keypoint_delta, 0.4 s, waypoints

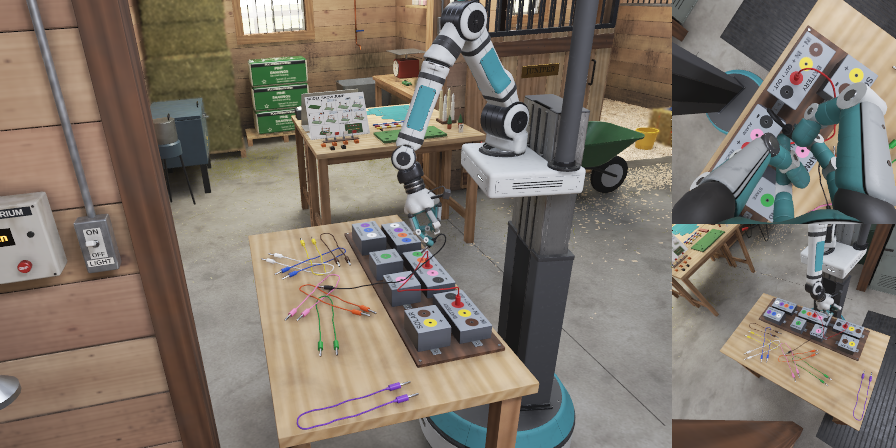R 253 676 1325, 32 90 -29, -93 35 6, 25, tips 0 28 100, 26 -9 109, 16 12 148, -9 11 146, -26 -9 108. Base. Camera 891, -2 42 91, 100 5 0

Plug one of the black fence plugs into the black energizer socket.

R515523562495466439534469452t500500500i500500500m492499498r510497496l501500500 B500500500
